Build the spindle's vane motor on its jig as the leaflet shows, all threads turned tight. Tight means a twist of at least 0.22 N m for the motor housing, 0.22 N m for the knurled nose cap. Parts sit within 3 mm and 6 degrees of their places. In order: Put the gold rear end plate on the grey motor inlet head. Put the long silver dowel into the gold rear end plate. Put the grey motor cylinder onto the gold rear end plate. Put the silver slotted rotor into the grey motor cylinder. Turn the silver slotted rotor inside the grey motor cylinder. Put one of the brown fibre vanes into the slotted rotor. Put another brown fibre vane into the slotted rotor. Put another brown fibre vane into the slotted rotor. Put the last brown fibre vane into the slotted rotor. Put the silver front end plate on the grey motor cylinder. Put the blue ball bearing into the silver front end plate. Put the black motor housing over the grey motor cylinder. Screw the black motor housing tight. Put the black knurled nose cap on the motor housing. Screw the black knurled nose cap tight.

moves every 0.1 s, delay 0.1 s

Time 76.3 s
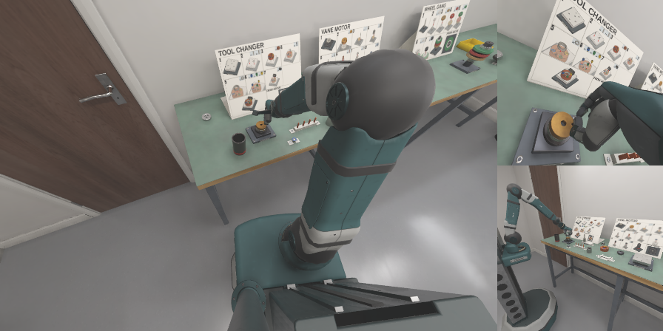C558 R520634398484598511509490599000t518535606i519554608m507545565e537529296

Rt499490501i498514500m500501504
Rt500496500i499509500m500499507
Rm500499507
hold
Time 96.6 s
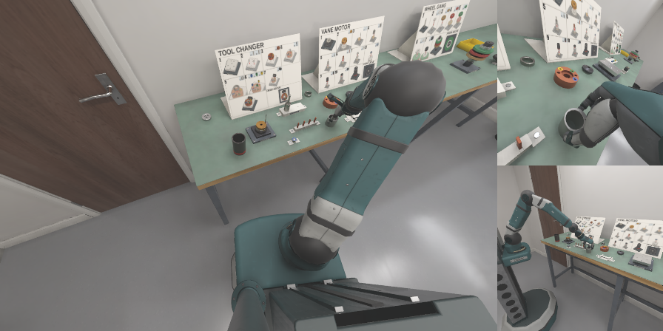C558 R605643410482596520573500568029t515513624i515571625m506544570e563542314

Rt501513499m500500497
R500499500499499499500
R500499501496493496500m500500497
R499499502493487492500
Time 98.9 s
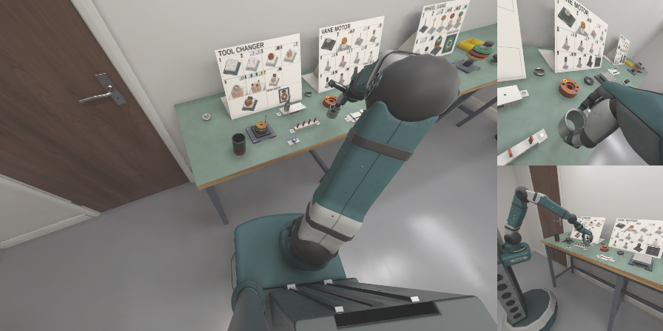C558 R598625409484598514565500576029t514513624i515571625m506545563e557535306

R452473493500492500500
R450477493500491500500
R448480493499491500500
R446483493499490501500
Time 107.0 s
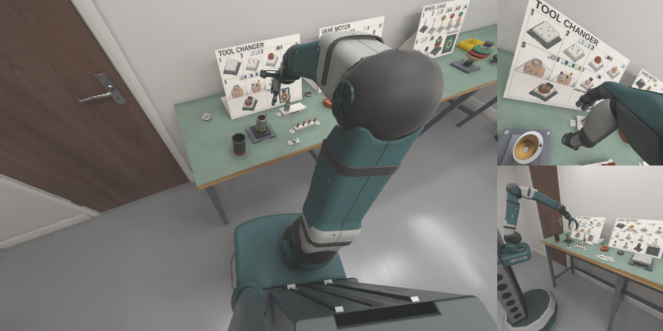C558 R530610410488599501512500599055t515512625i524581625m507584625e539530297

R538502538500498494500t500509500i500495500m500489500
R537510536500498494500t500502500i500495500m500495500
R533519532500498494500t500503500m500496500
R522522521m500498500
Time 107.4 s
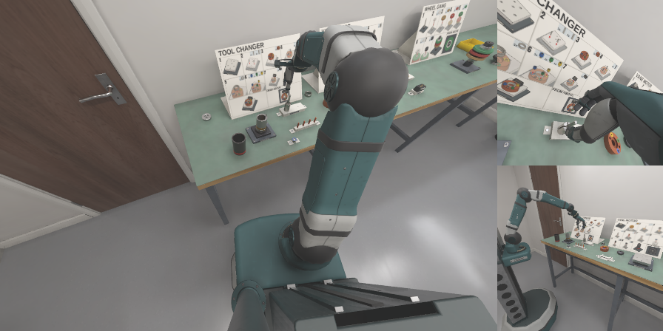C558 R545611426497600500510501599033t515523625i524571625m507571625e542536311

R510521509
R503512501
R501505499
hold
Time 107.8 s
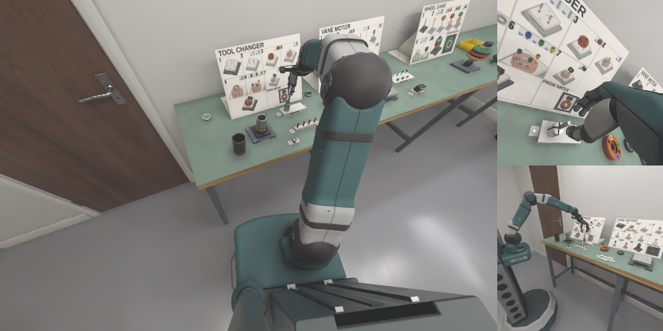C558 R551619431500600500509500600030t515524625i524569625m507569625e544541318

hold
hold
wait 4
R500506500
R499513501
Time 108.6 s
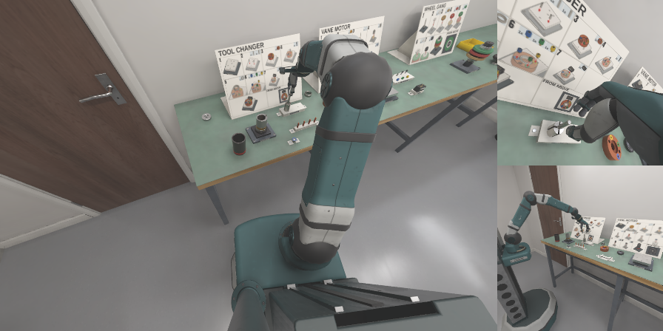C558 R551619431500600500509500600030t515524625i524569625m507569625e544540318

R499517501
R500516500
R500512500
R500509500
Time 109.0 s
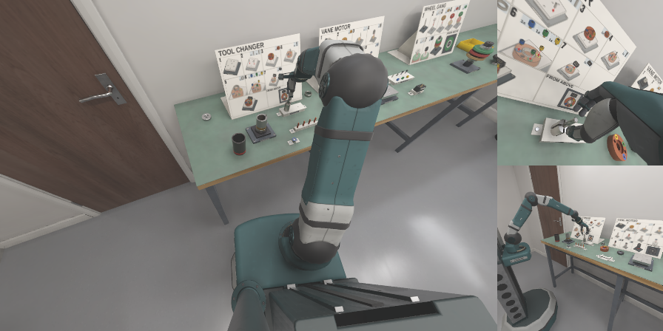C558 R551626431500600500509500600030t515524625i524569625m507569625e544542320

hold
hold
hold
Rt500505500i500495500m500495500
R500500500
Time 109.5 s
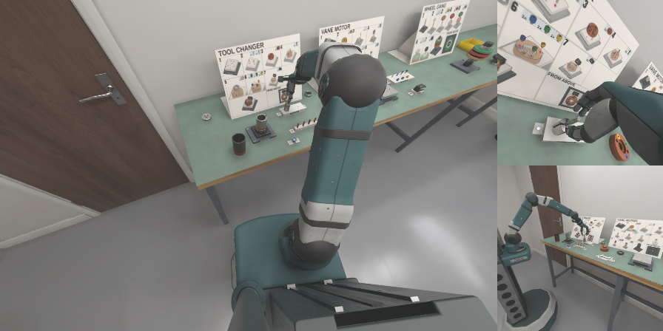C558 R551627431500600500509500600030t515524625i524569625m507569625e544542321

Rt500505500i500495500m500495500
Rt500505500i500495500m500495500
Rt500505500i500495500m500495500
Rt500505500i500494500m500495500
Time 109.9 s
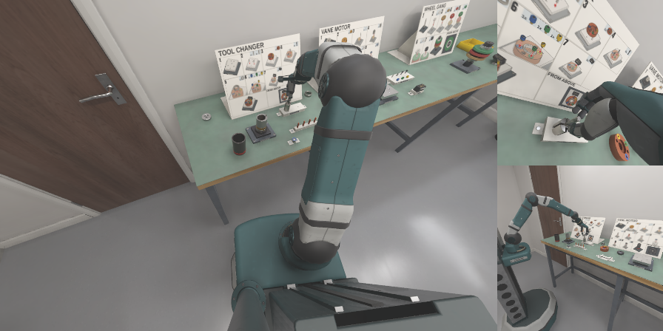C558 R551627431500600500509500600017t516530625i524563626m507563625e544542321

Rt499505500i500494500m500495500
Rt499505500i500494500m500495500
Rt500500499i500494500m500495500
Rt500498500i500495500m500494500
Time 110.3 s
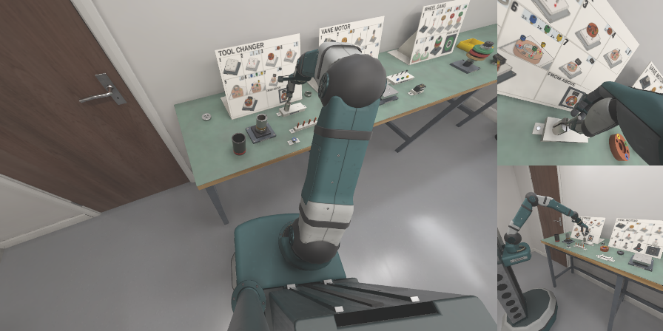C558 R551627431500600500509500600004t515536625i524555626m507556626e544542321

Rt500505499i499498499m500499499
Rt501511497i499498498m500499498
Rt501515496i499497498m499499498
Rt501512496i499496498m499496498
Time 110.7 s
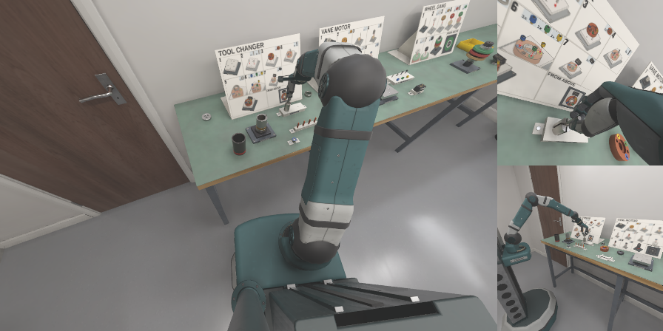C558 R551627431500600500509500600001t515537624i524553625m507555625e544542321

Rt501509497
R500493500i498495498m500494497
R500482499
R495467495500499500500
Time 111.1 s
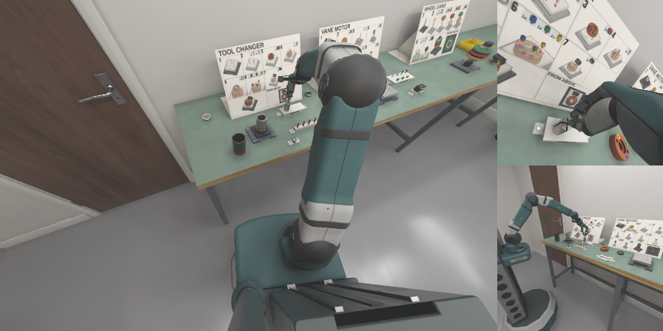C558 R551627431500600500509500600000t515539624i524552625m506555625e544542320

R488456487500498500500
R479454479500496500500
R472459471500495500500
R467467467500494500500
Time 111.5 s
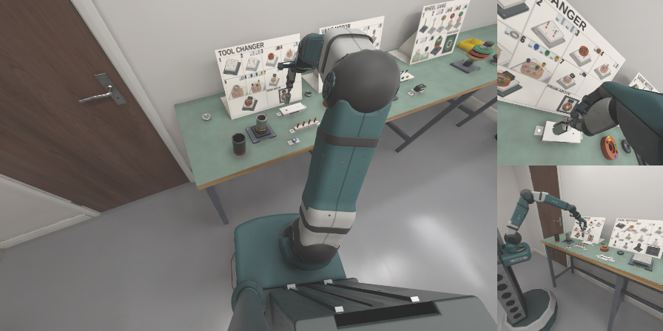C558 R545609425500600500506500600000t515539624i523552625m506555625e541535308

R464472464499493500500
R462477462499492500500
R460482461499492500500
R459490459499491500500
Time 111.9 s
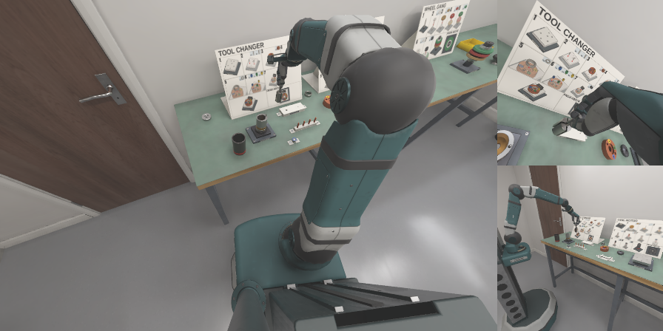C558 R530598410500600500495500600000t515539624i523552625m506555625e538528292

R458499459499491500500
R466509468500492501500
R480517483
R491518494t500508497i499496498
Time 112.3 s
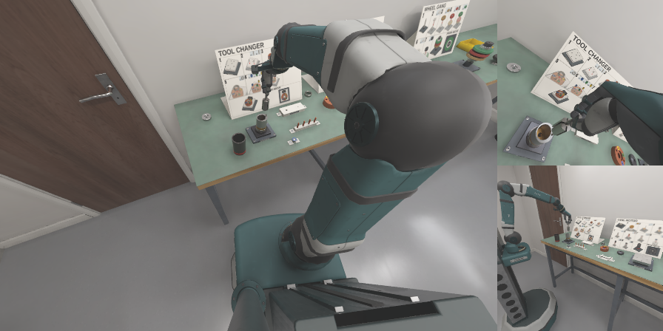C558 R516599396500600501484499599000t515539624i523552625m506555625e538526283

R496510499
R498502499499500500500
hold
hold
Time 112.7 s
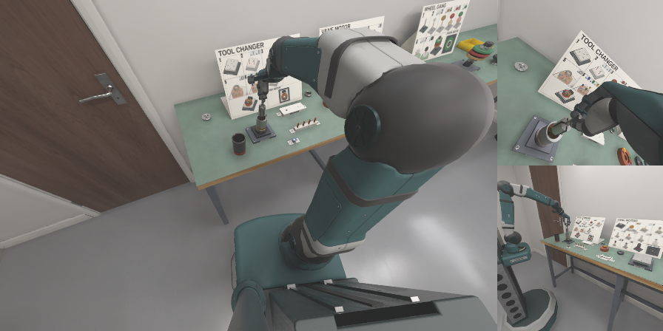C558 R515603395500600500484500599000t515539624i523552625m506555625e538526283

hold
hold
hold
hold
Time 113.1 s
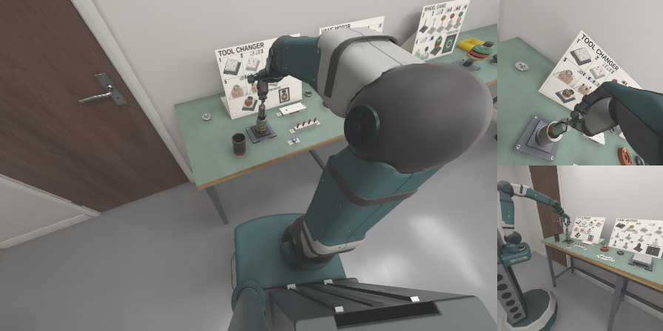C558 R515603395500600500484500599000t515539624i523552625m506555625e538526283

hold
R501501498503498499500
R501501496506497499500
R501501496505498499500t499508497i499497499m500494497
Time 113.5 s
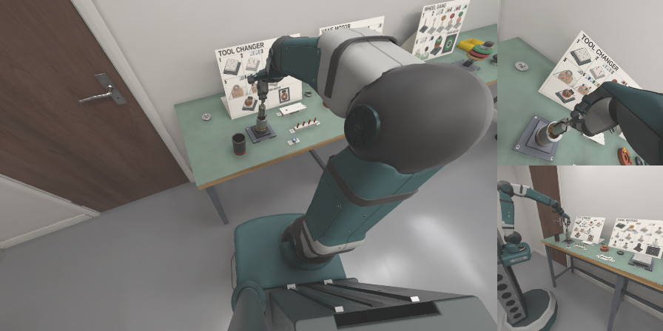C558 R515603395501600502482498598000t515539624i523552625m506555625e538526281

hold
R500500500
hold
hold
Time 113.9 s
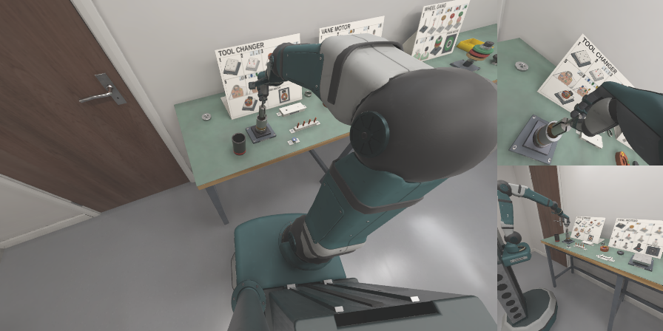C558 R515604394501600505481495598000t514539624i523553625m507555625e538526281

hold
hold
hold
hold
R500503500501500500500
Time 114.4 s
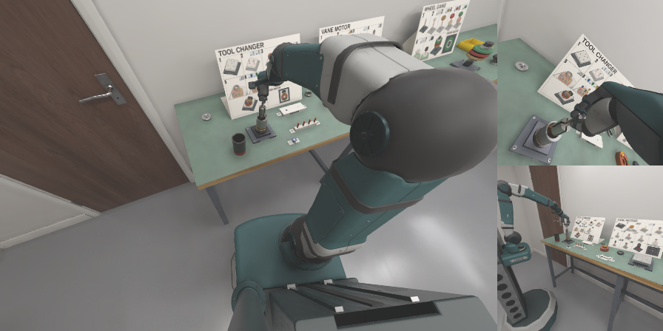C558 R515603394501600505481495598000t514539624i523553625m507555625e538526281

R499507499502500500500
R499511499
R500514499
R500515500
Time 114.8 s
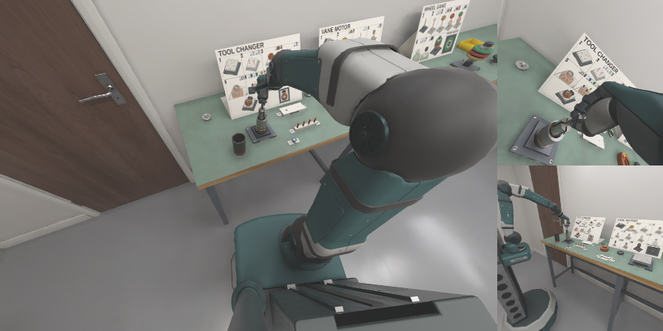C558 R515607394501600507480493598000t514539624i523553625m507555625e538526281

R500514500
R500511500
R501509501
R501508501
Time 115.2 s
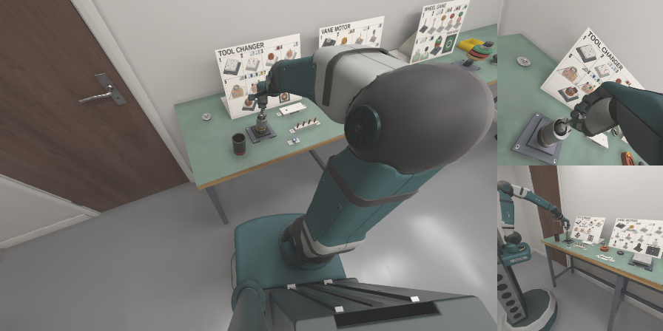C558 R515613394501600507480493598000t514539624i523553625m507555625e537527284

R501507500
hold
R501501500
R501501500t500508498i500497499m499493496
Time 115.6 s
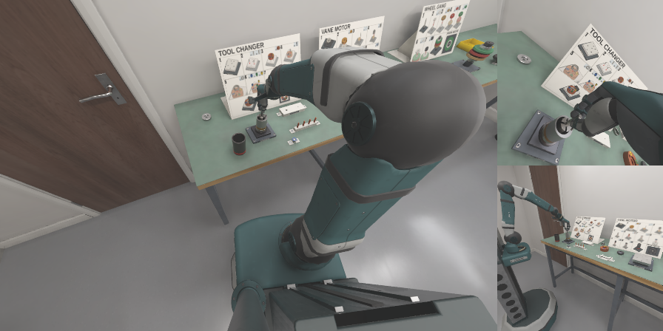C558 R515615394501600507480493598000t514539624i523553625m507555625e537527285

R500502500
R500503500
R500504500
R501504500
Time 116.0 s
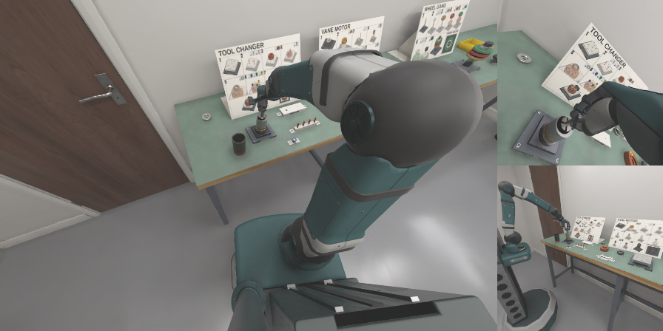C558 R515617394501600507481493598000t515539624i524553625m506554624e537527285

R501504500
hold
hold
R500501500t500506498i499498499m500495498
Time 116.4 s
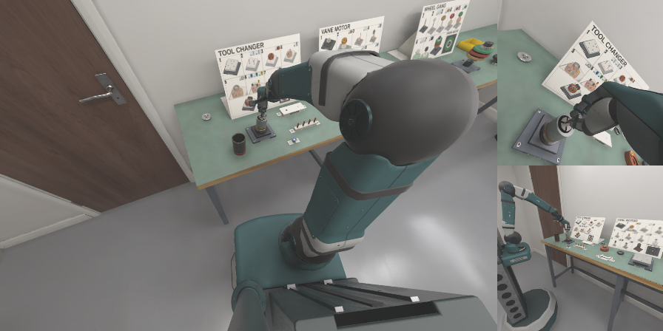C558 R515618395501600507481493598000t515539624i524553625m506554624e537527286

Rt500502500i500499500m500498500
Rt500499500i500501500m500501500
Rt500497500i500503500m500503500
Rt500495500i500505500m500505500
Rt500487500i501514500m500514500
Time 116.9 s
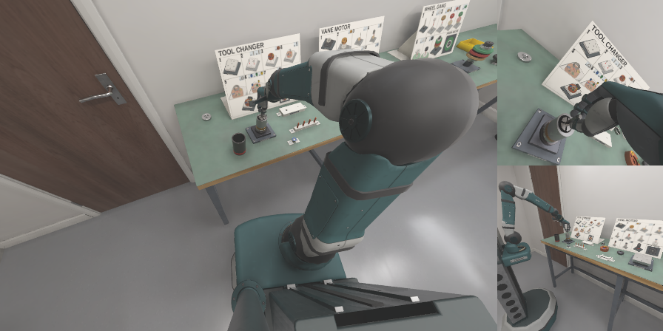C558 R515618395501600507481493598006t514536624i524556625m506557625e537527286

Rt501490500i500514500m500513500
Ri499509500m500507500
Ri499502500
hold
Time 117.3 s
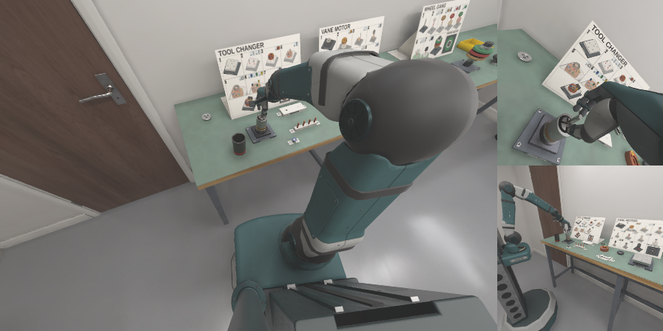C558 R515618395501600507481493598027t515526624i524568625m506568625e537527286

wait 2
R499499502491499498500
R499499503481499496500
R499499505476498495500
R499499505475498495500
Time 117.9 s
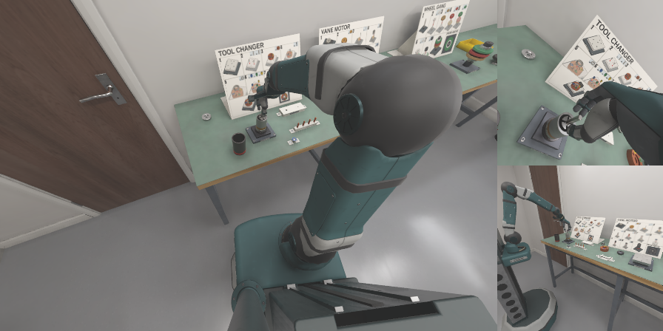C558 R515618395504600495480506598027t515526624i524567625m506568625e536528291

R499499504475498495500
R499500505476498495500
R499501505476497495500
R500501504477497496500t500505500i500496500m500496500
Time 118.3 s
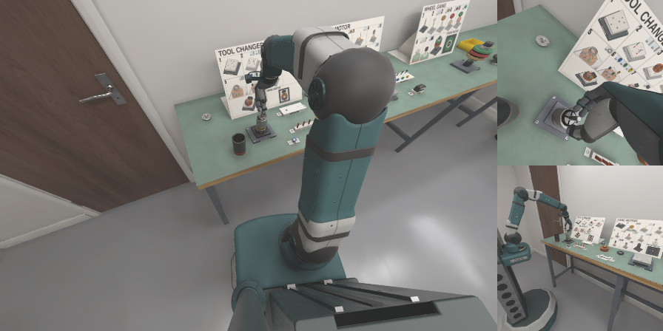C558 R515617395511591461479541589027t515526624i524567625m506568625e533534307

R500501502485499497500
R500500500494500499500t500505500i500496500
Rt500504500i500496500m500496500
Rt500504500i500496500
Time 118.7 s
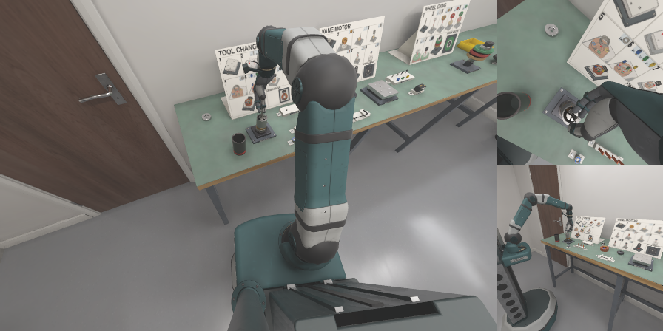C558 R515617395516580442479560577018t515531624i524563625m506564625e531541319

Rt500504500i500496500m500496500
Rt500504500i500496500m500496500
Rt500504500i500496500m500496500
Rt499499500i500495500m500496500
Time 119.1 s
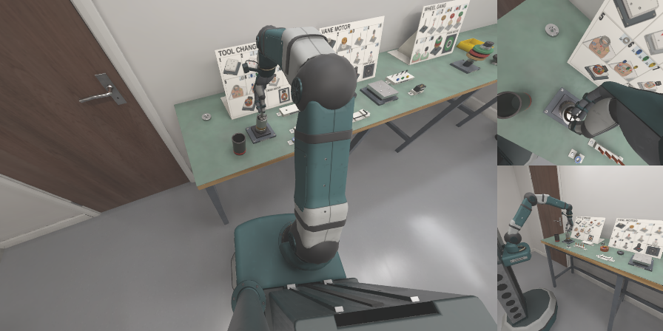C558 R515617395516580442479560577009t516535625i524558625m506560625e531541319

Ri500495500m500495500
Ri499494500m500495500
Ri499495500m500495500
Rt500503499i499497499
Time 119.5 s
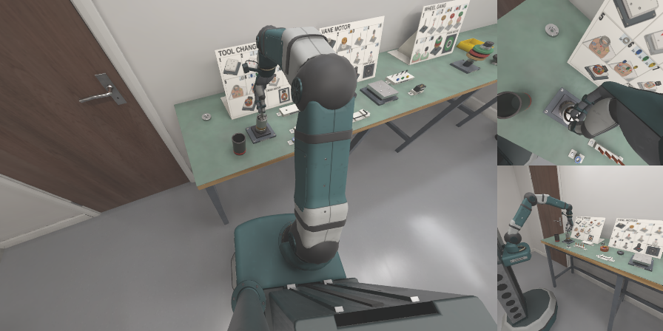C558 R515617395516580442479560577008t515532625i524554626m506555626e531541318

Rt500507498i499497498m500498498
Rt501509498i499497498
R500498500m500498498
R500496500i499496499m500498499
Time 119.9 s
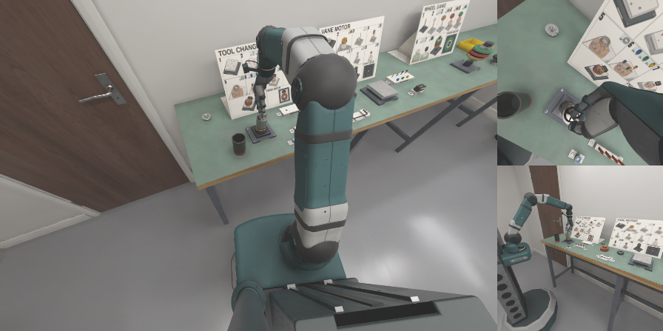C558 R515617395516580442479560577005t515534624i524554626m506554625e531541318

hold
R501498500500502500500
R502499500500515500500
R503499500500528500500
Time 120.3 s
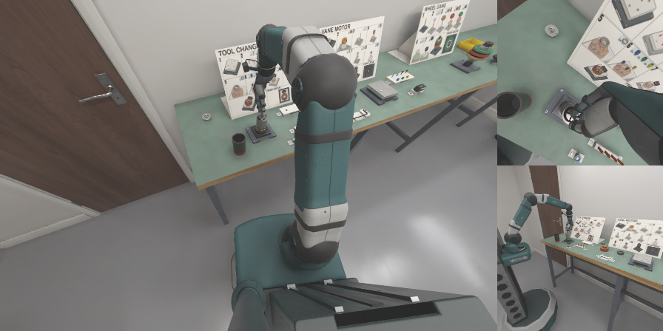C558 R515616395514580442481560578004t515535624i525554626m506554625e532541318

R503499500500535500500
R503500499500536500500
R503500499500536500500
R503499499500536500500
